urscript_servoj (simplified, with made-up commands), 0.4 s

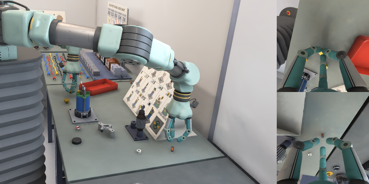R joints 89 52 -120 64 -98 77 -73, 531 -476 863, -6 0 -100, -49 -87 3, 21, tips 0 -19 147, 16 10 147, -16 9 146. L joints 63 39 -80 95 -134 100 66, 470 186 837, -12 -10 -99, 73 66 -15, 6, tips 0 6 146, 12 -6 147, -12 -6 147. Torso joints 418. Base. Camera -199 -1061 1378, 63 69 -36, 76 -65 8
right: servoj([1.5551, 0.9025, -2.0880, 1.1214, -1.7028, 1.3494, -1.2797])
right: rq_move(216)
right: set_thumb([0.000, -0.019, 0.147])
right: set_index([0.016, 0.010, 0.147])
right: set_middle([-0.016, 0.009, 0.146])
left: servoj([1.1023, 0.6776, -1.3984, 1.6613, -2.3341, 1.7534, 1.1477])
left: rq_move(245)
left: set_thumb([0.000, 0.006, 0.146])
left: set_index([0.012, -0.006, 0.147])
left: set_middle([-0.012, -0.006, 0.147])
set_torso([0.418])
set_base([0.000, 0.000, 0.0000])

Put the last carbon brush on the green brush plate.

right: servoj([1.5415, 0.8994, -2.0835, 1.1141, -1.7025, 1.3338, -1.2755])
right: set_middle([-0.016, 0.009, 0.147])
left: servoj([1.1023, 0.6776, -1.3984, 1.6604, -2.3335, 1.7537, 1.1468])
left: rq_move(255)
left: set_thumb([0.000, 0.004, 0.145])
left: set_index([0.006, -0.004, 0.145])
left: set_middle([-0.006, -0.004, 0.144])
set_base([0.000, 0.000, -0.0002])
